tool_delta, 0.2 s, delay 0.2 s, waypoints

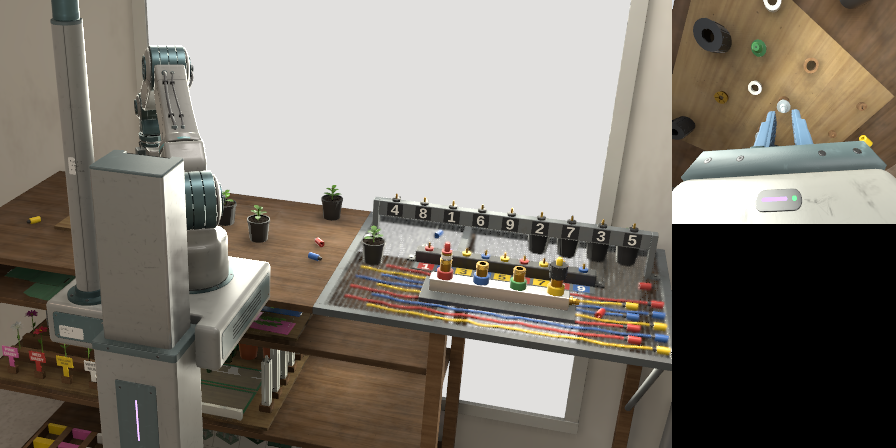R -455 880 2220, 1 100 0, 42 0 -91, 22. Base. Camera 962, 1 40 92, 100 -3 0

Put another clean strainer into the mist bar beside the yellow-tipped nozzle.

R500499526500500501500 B500500500
